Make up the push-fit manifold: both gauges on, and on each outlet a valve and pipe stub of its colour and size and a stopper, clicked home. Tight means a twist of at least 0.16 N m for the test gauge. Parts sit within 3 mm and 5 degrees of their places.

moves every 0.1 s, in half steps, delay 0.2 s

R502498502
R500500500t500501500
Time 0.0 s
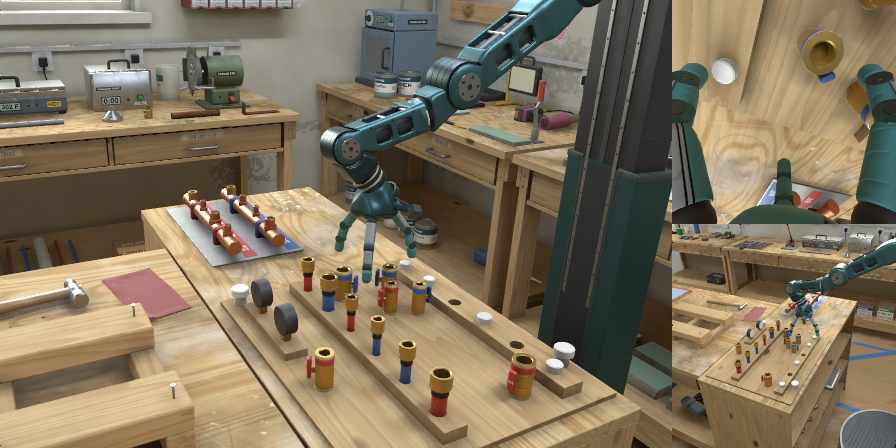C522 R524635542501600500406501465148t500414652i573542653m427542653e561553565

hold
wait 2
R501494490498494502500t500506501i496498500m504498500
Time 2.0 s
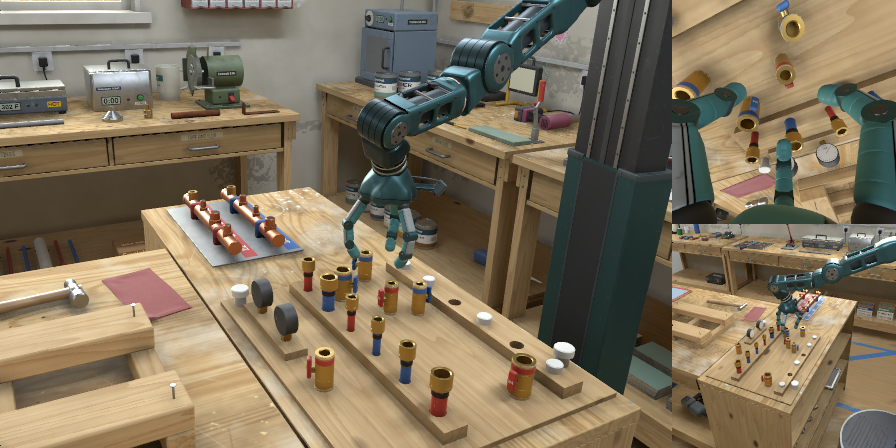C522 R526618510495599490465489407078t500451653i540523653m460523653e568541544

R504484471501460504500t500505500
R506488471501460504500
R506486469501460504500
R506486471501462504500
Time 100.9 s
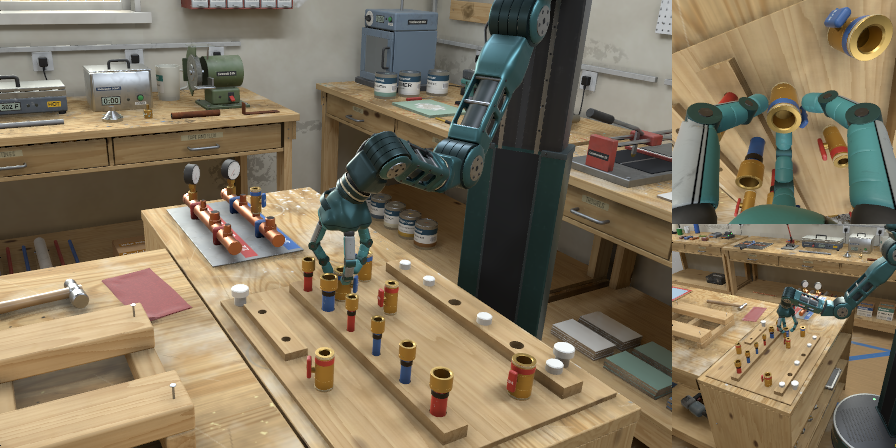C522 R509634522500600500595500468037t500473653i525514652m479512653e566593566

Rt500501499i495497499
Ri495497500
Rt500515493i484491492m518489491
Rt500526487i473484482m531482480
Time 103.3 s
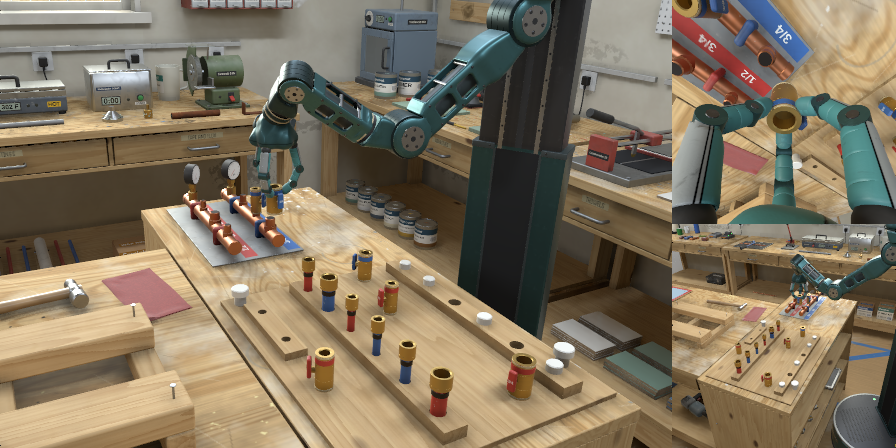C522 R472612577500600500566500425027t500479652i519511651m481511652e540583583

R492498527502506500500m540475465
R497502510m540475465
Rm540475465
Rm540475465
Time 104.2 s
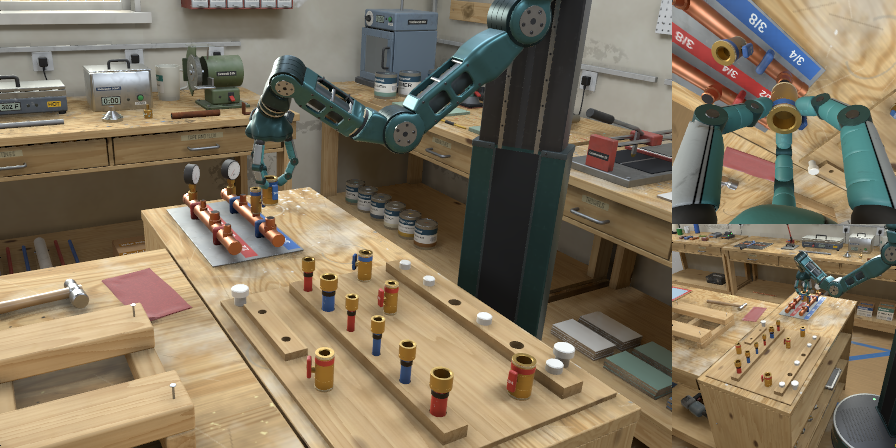C522 R469611586500600500561500420027t500479652i519511651m481511652e537582588

R500528500498500500500m539475465
R500522500m539475465
R500518500m539475465
R500516500m539475465
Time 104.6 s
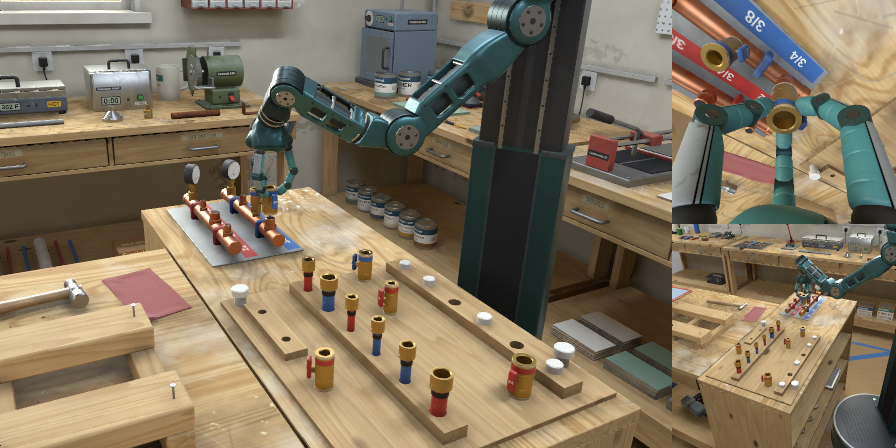C522 R469617586500600498561499420027t500479652i519511651m481511652e539584589

R500516500m539475465
R502518500m539475465
R502520500m539475465
R500526500m539475466
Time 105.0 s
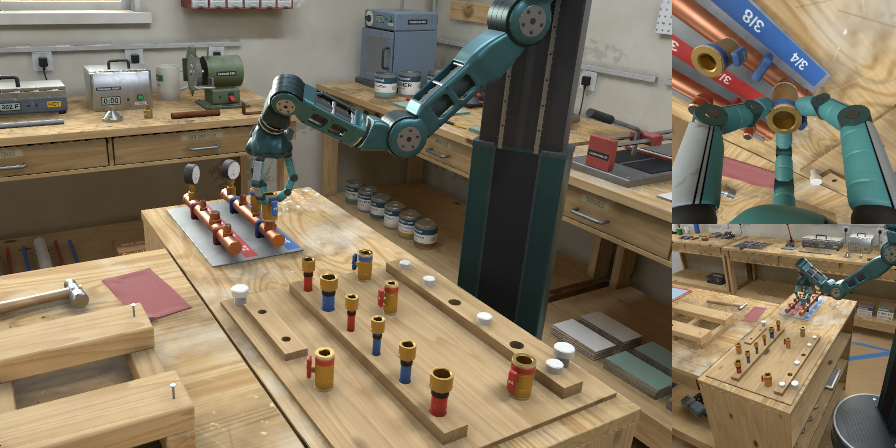C522 R469621586500600498561499420027t500479652i519511651m481511652e540585590

R500534500m539474466
R502536500m539474465
R502540500m539474466
R500536500
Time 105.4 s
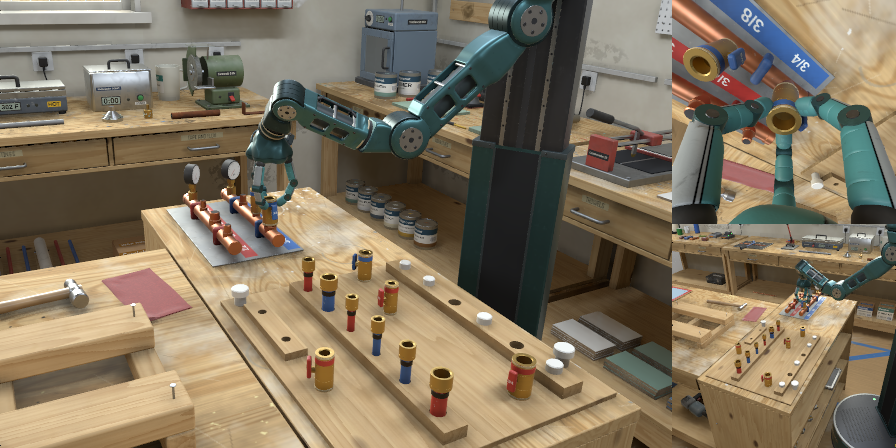C522 R469624586499600498561499420026t500479652i519511651m481511652e540585590

R500532500
R500522500
R498510500
R498502500
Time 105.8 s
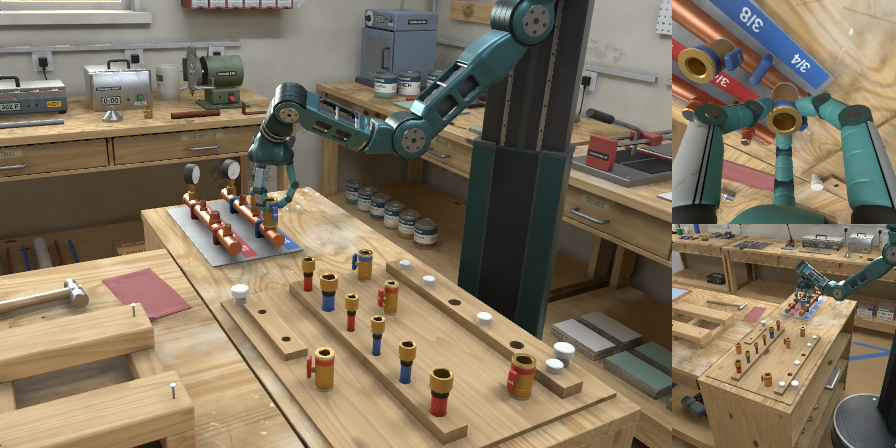C522 R469624586498600498561500420026t500479651i519511650m481511651e541586590

R500494500
hold
hold
R500498502t500527485i469482478m533481477
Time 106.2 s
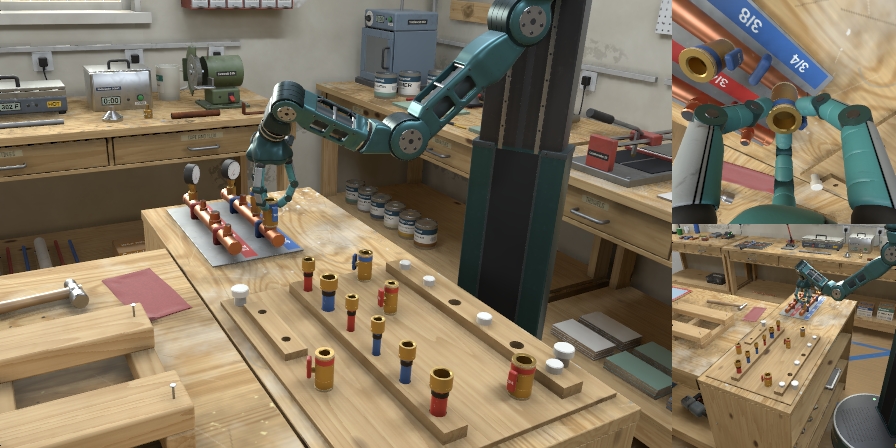C522 R469624586500600498561499420027t500479652i519511651m481511652e541586590

R500500502t500510496i488493495m513493494
R500502502t500499500i500500501m500500501
Rt500499500i501500500m499500500
Rt500499499i501501499m499501499
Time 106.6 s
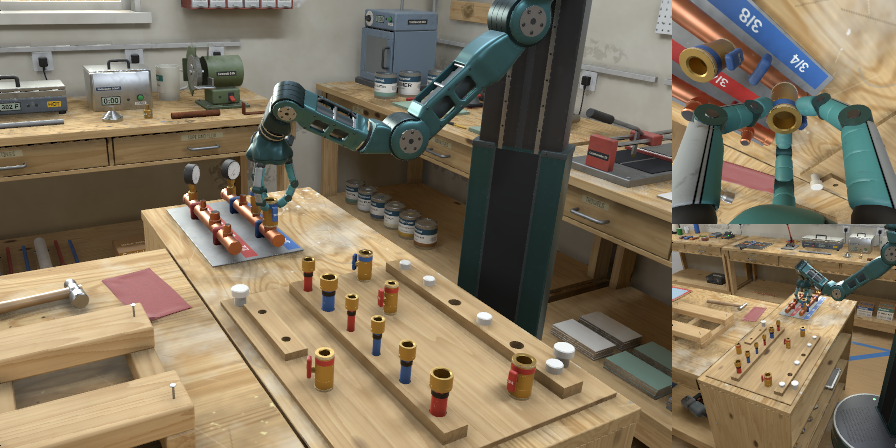C522 R469624586500600498561499420028t500478652i519511652m480511652e541586590

R498500500t500498499i501501499m499501499
R500486500t500494500i505503500m496503500
R499468496t500488501i511507501m489506500
R501458476500498502500t500486501i513508501m488507500
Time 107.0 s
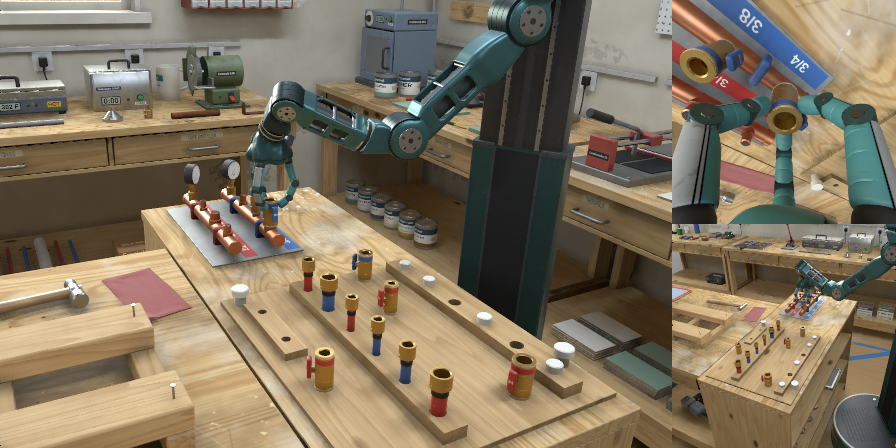C522 R469624586500600498560499420034t500476651i522513651m478513652e541586590

R501458449498494502500i509505500
R505468419499490504500i504503500
R509480396499486504500
R516490385499484506500
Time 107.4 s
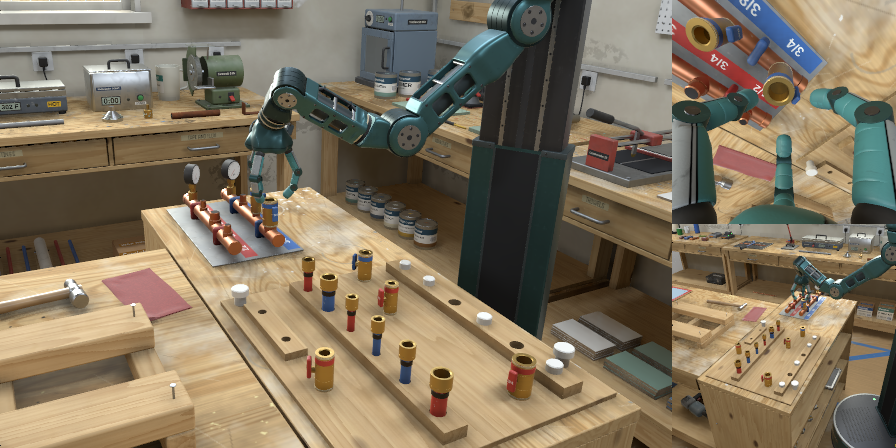C522 R469615579499600497563499422061t500461652i534519652m466519652e539583587

R522494384497484507500
R528500387495486505500
R531500389495486505500
R535502390495484505500
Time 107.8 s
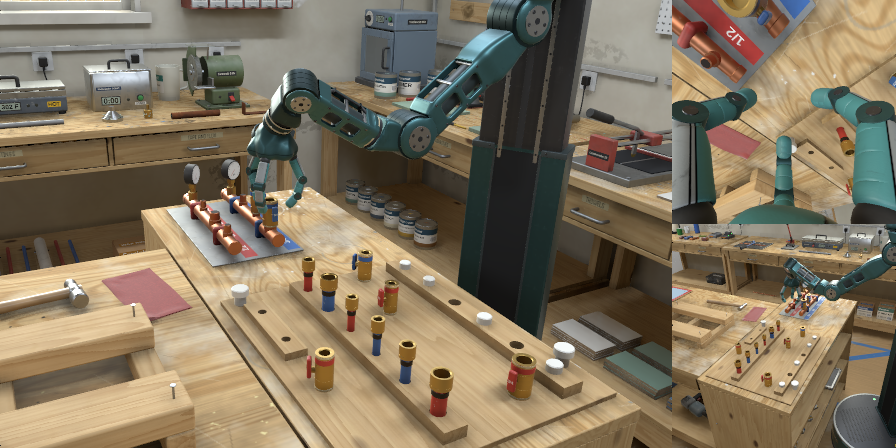C522 R473614556495600496571501429062t500461652i534520652m465520652e542581576

R541502391497484507500
R546504395495486505500
R550502394495486505500
R554504397495484505500
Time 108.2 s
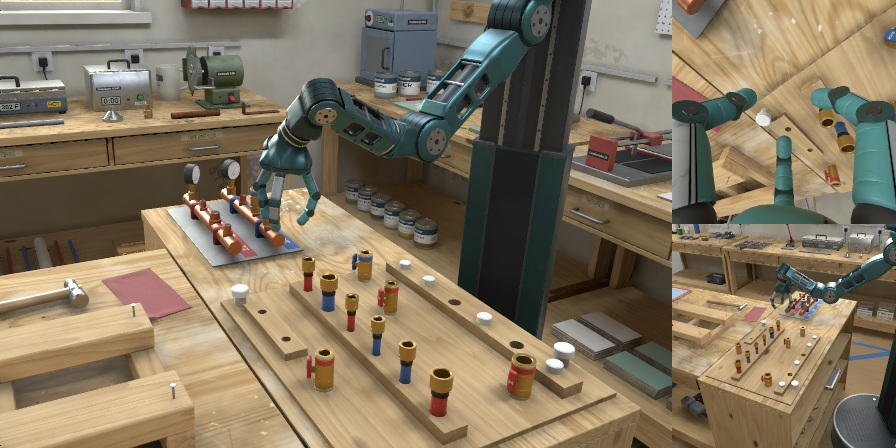C522 R481614534492599493578502437062t500461652i534520652m465520652e547580566

R559506401495484505500
R563506404495484505500
R567506406495486505500
R572506409494486503500
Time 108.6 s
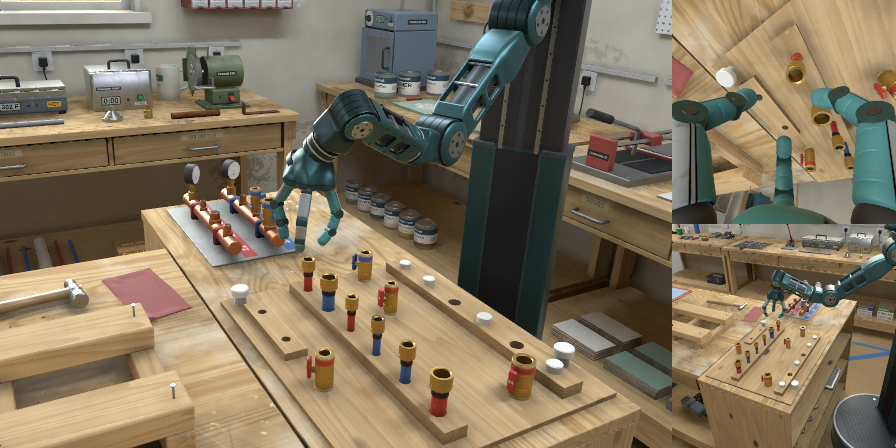C522 R492615512489599488584502446062t500461652i534520652m465520652e554579558

R574506413492484503500
R577506416492484503500
R581506418494484503500
R586506421494486503500
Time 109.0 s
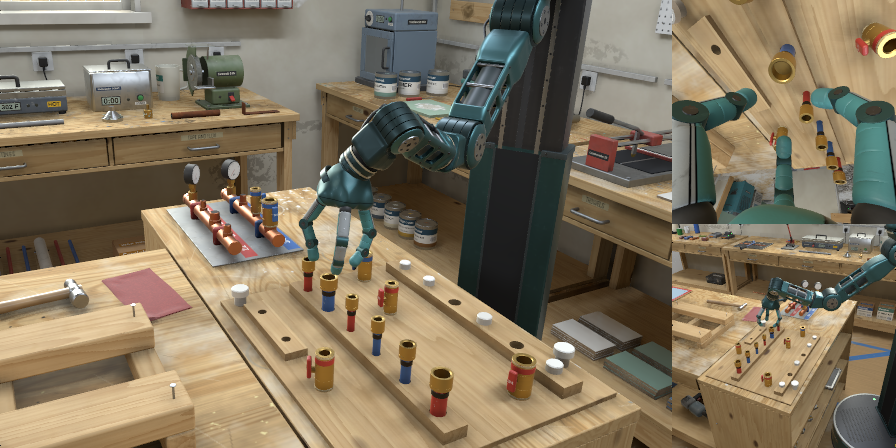C522 R507616494488598483589503455062t500461652i534520652m465520652e562579550

R588508425492486503500
R591510431492484501500
R594510434494484501500
R596508438494484501500
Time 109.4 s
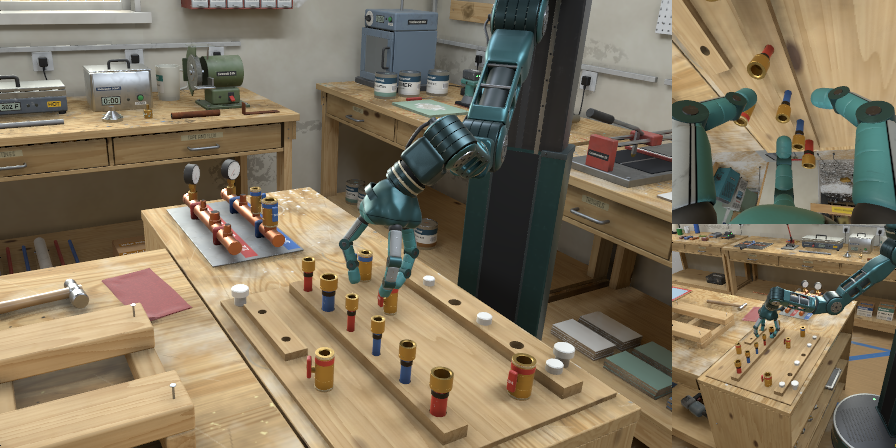C522 R525618478488597477593503464062t500461652i534520652m465520652e572578544

R599508442492486501500
R602510447492486501500
R604512451492484501500
R601512457494484501500
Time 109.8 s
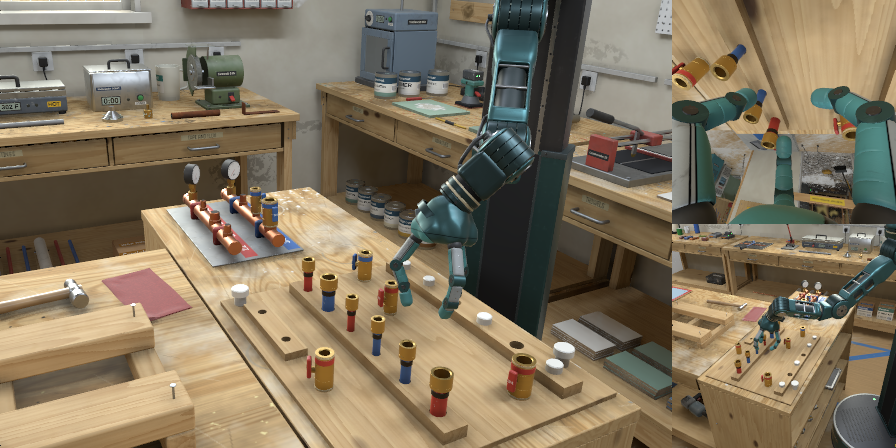C522 R545619465490595472597503475062t500461652i534520652m465520652e582577541

R596512462494486501500
R583510470494488499500
R568510478496490499500
R547510487498494498500
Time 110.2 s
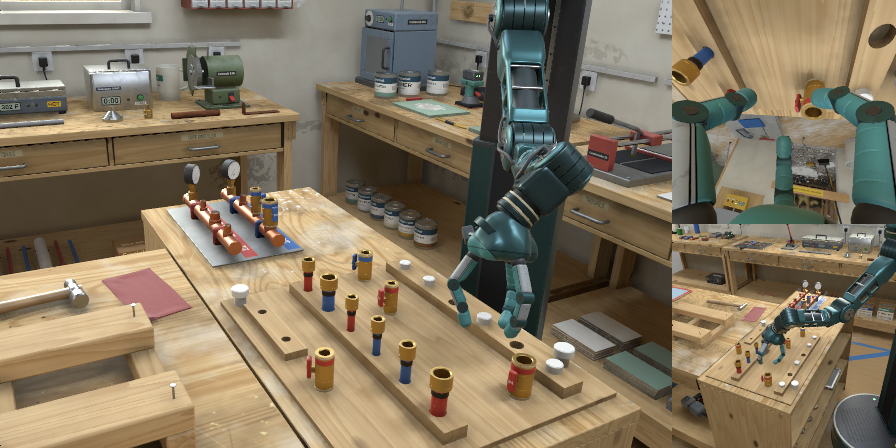C522 R566622457492594467599503485062t500461652i534520652m465520652e592577539

R527506492498496500500
R512504496
hold
hold
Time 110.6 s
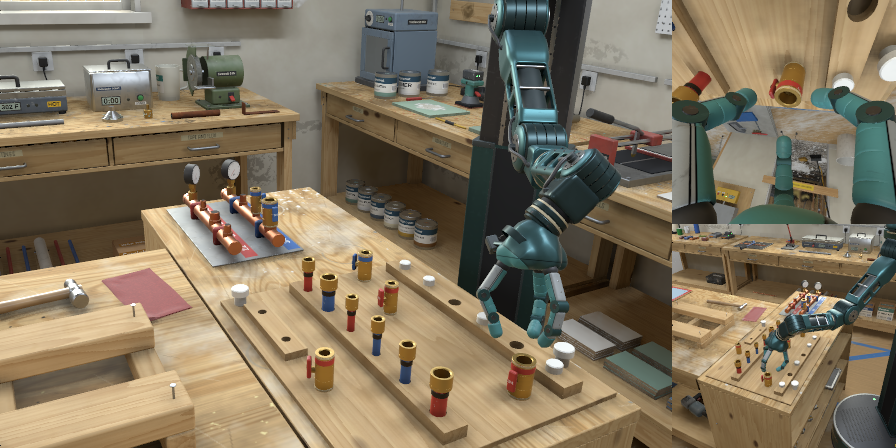C522 R575624454494593465599502489062t500461652i534520652m465520652e597577538

hold
R500516498t500505500i496498500m504498500
R499534494
R499546490t500505500
R499546490500500498500t500505500i496498500m504498500
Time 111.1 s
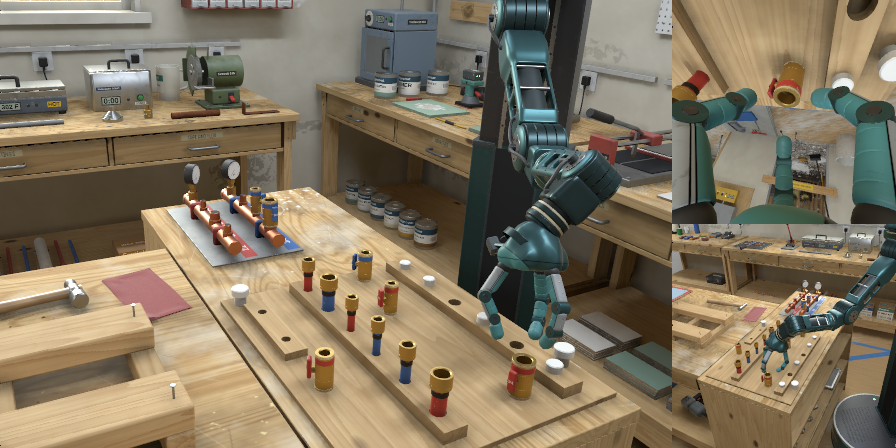C522 R575625454494593465599502489061t500461652i534519652m466520652e598577538

R499536492t500505500i496498500m504498500
R499524494t500505500
R498514498t500505500i496498500m504498500
R498506500t500505500i496498500m503498500
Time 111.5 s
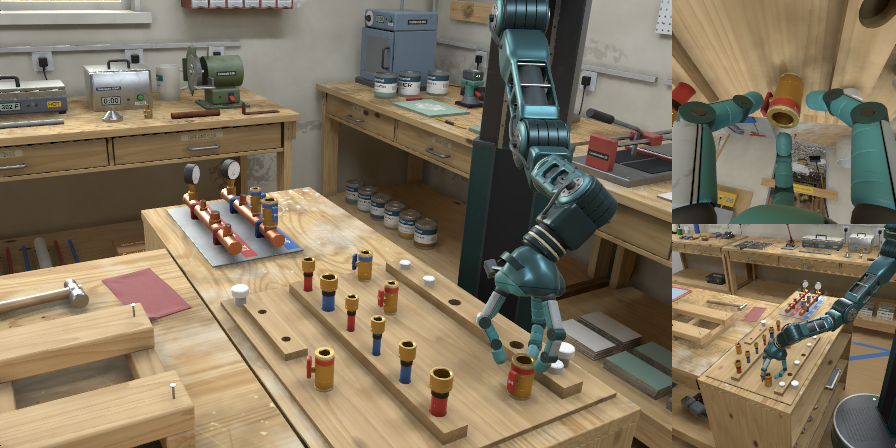C522 R575634452495593465599501489049t500468652i529517652m471517652e597575536

R500502500t500505500m504498500
Rt500505500i496498500m503498500
Rt500505500i496498500m503498500
Rt500505500m503498500
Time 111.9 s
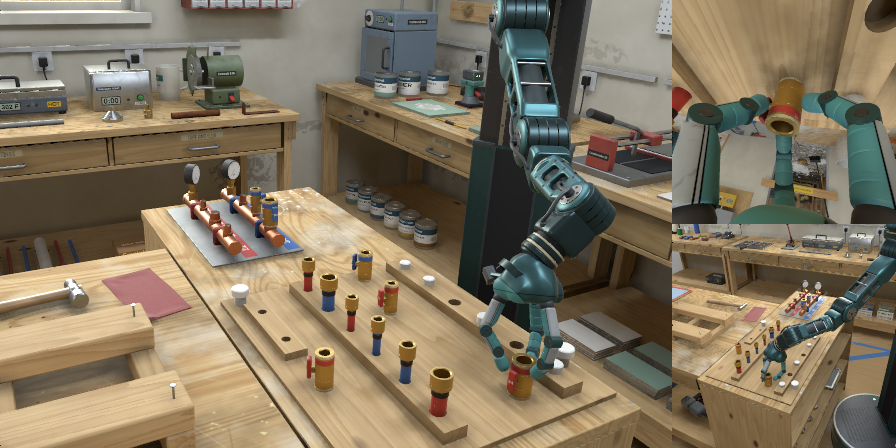C522 R575636452495593465599501489039t500475652i525514652m475515652e597574536

Rt500499500i496498500m504498500
Rt500507497i492495497m508495497
Rt500520490i475486486m525486486
Rt500533480i463479471m537478472
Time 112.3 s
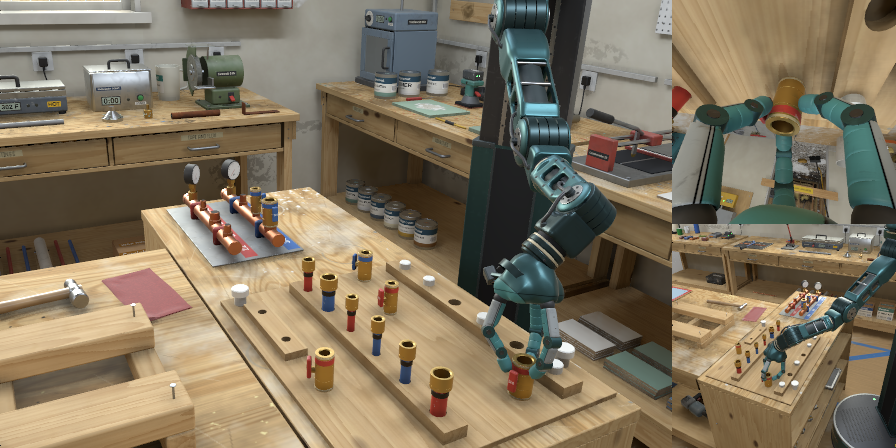C522 R575636452495593464599501489033t500477653i522513653m477513653e597574536

Rt500534478i460477467m540477468
Rm538478469
R500496498m538478470
R498482498
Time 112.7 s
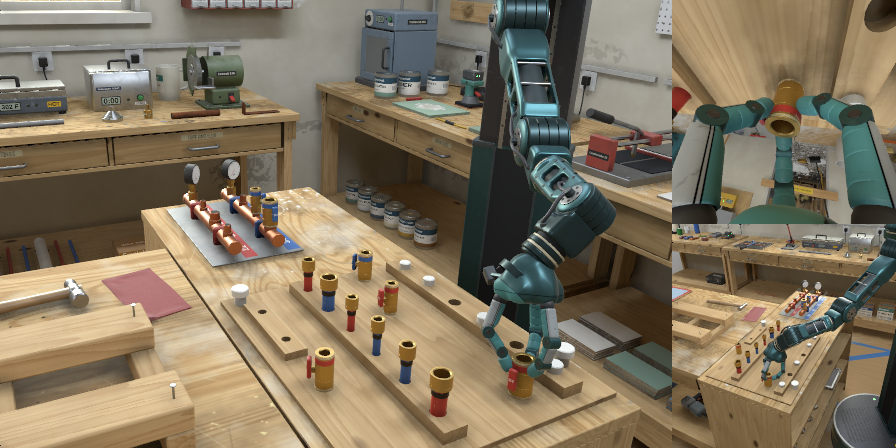C522 R575636452495593465599502489028t500480651i520511651m480512651e597574536

R495464497
R482446499500502502500
R462434499
R432430508502506500500
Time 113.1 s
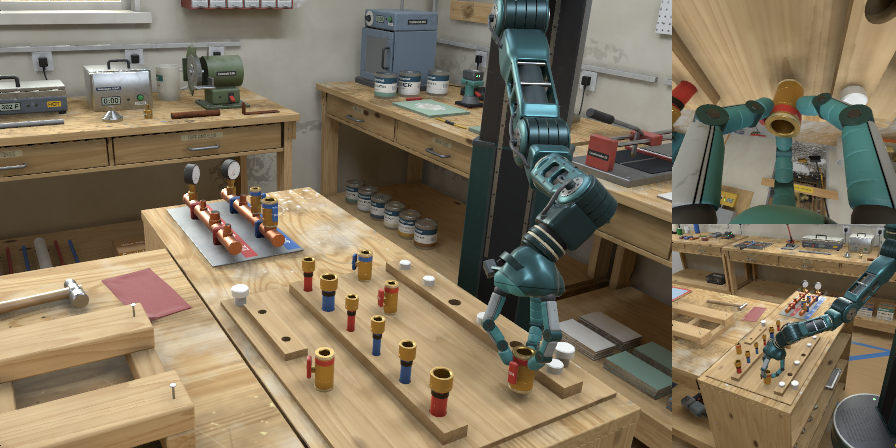C522 R574631451495593465599502489028t500480651i520511651m480512651e597574536

R411436515504508497500
R398448523504508497500
R393456529504508497500
R392464536504508497500
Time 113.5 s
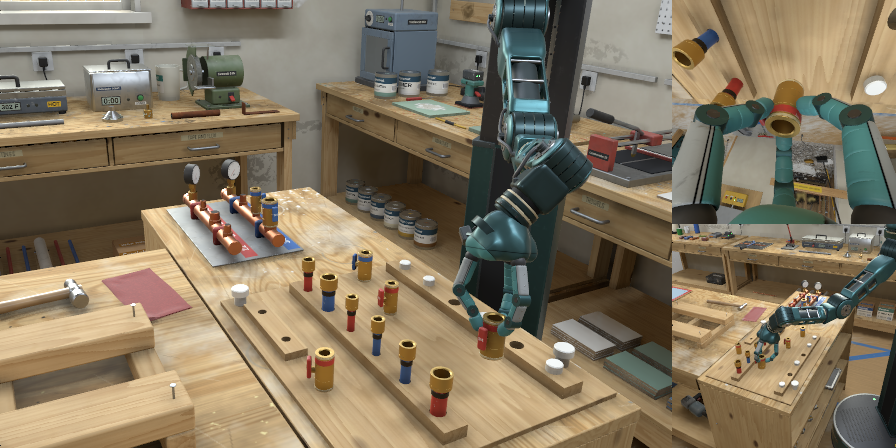C522 R560618453493594467599502485028t500480651i520511651m480512651e591572535

R392468539504508497500
R395474545504508497500
R396476547502508498500
R396478551502508498500
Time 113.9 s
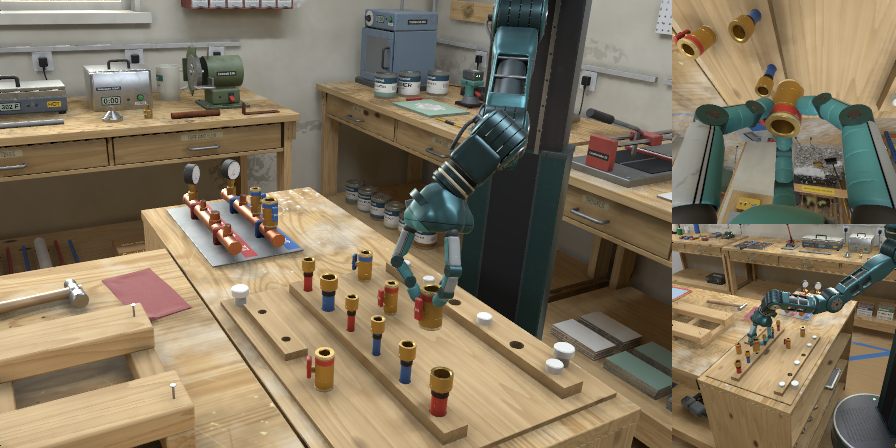C522 R537611460494595470598500479028t500480651i520511651m480512651e579569536

R397480557502508498500
R402482560502506498500
R404484564502506500500
R407484568502508500500
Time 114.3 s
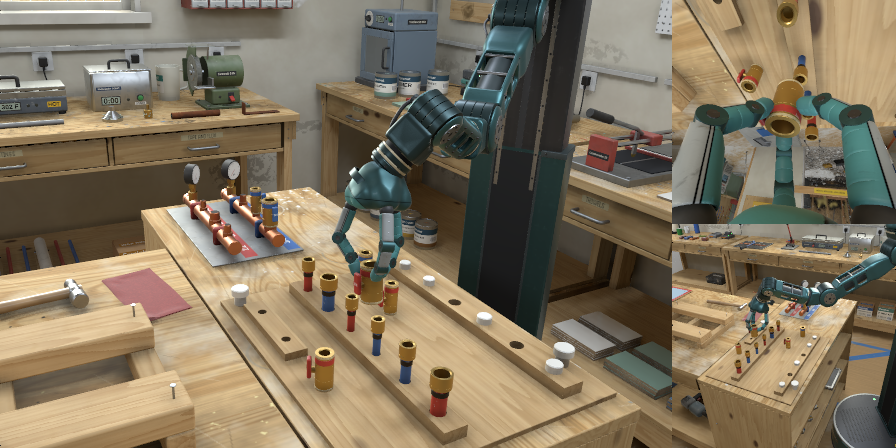C522 R516607471494596471597498474028t500480651i520511651m480512651e567568539

R407486572502508500500i462476468m537478471
R410488575502508500500i462476468m537478471
R412488577502506500500i462476468m537478471
R416490581502508500500i462476468m537478471
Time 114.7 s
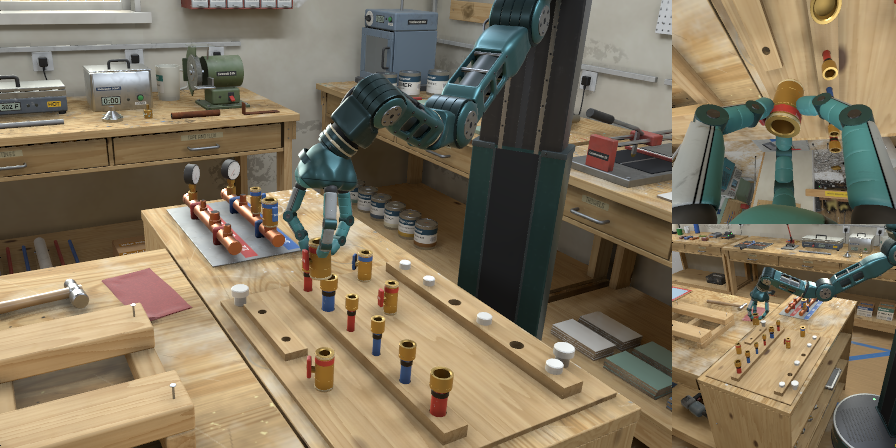C522 R496605485493596473595498469028t500480651i520511651m480512651e556567545

R419490584502508500500i462476468m537478471
R424492588502508500500i462476468m537478471
R424492590502506500500i462476468m537478471
R430494593500506500500i462476467m537478471
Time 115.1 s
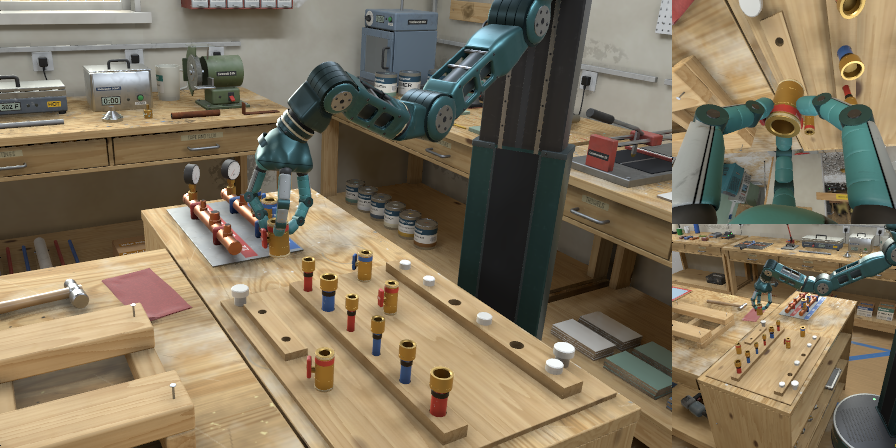C522 R479603501493596475593498464028t500480651i520511651m480512651e546566553

R433496596500508500500i462476467m537478471
R437496598502508500500i462476467m537478471
R437496600502508502500i462476467m537478471
R442498603502508502500i462476467m537478471
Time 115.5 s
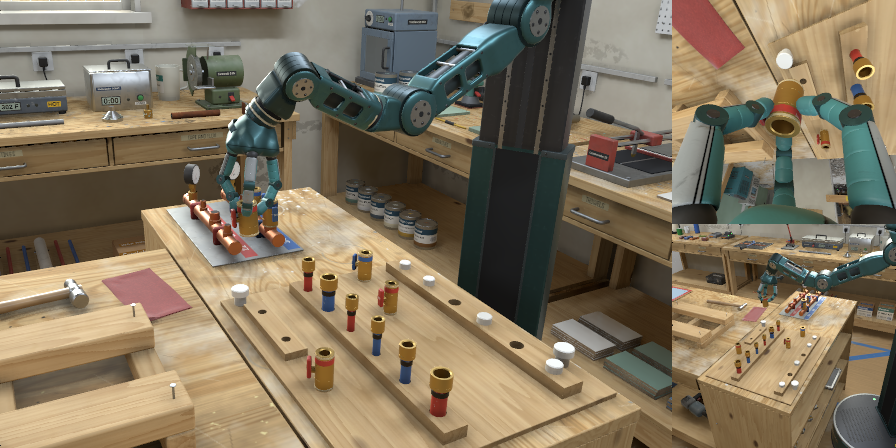C522 R464602520492597475591497460028t500480651i520511651m480512651e538566562

R446500605502508502500i462476467m537478471
R450500606502508502500i462476467m537478471
R455500607500508502500i462476467m537478471
R459502609500508502500i462476467m537478471
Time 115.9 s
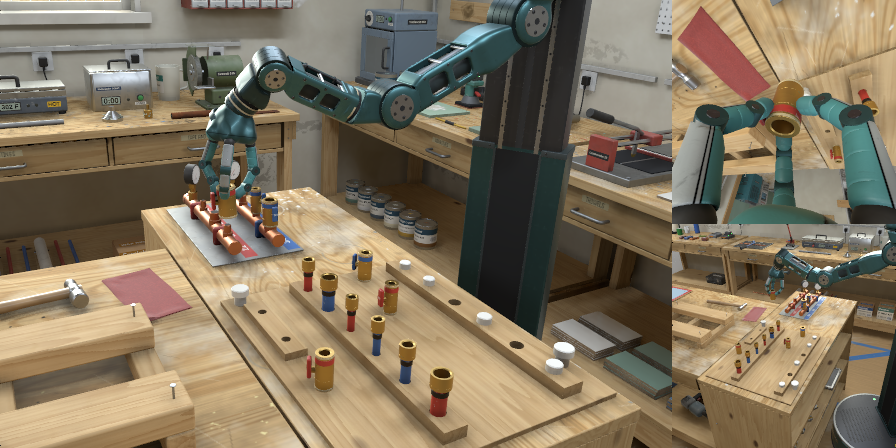C522 R452602541490597477589499455028t500480651i520511651m480512651e531565572

R463506610502508502500i462476467m537478471
R467510612502508502500i462476467m537478471
R471512611502508502500i462476467m537478471
R475516609500508502500i462475467m537478471
